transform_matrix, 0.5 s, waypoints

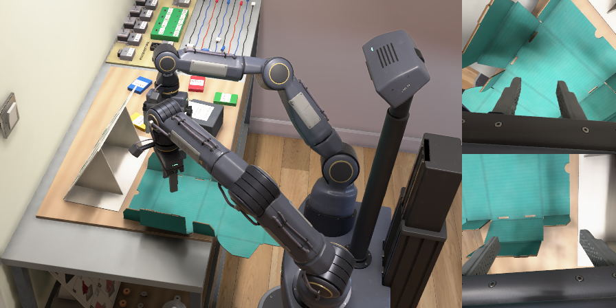R 570 -128 165, -7 19 -98, 100 0 -7, 110. L 513 56 151, -4 -1 -100, 57 -82 -1, 48. Base. Camera 178 1215 1330, 11 -74 -67, -98 -20 6
right matrix: 0.010 0.998 -0.066 0.570 0.982 0.003 0.191 -0.128 0.191 -0.067 -0.979 0.165; gripper: 0.110
left matrix: 0.821 0.569 -0.042 0.513 0.569 -0.822 -0.012 0.056 -0.041 -0.014 -0.999 0.151; gripper: 0.048
base: 0.000 0.000 0.000

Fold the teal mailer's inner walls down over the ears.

right matrix: 0.008 0.995 -0.100 0.573 0.962 0.020 0.273 -0.123 0.273 -0.099 -0.957 0.085
left matrix: 0.998 0.005 -0.069 0.513 0.005 -1.000 0.002 0.041 -0.069 -0.003 -0.998 0.033
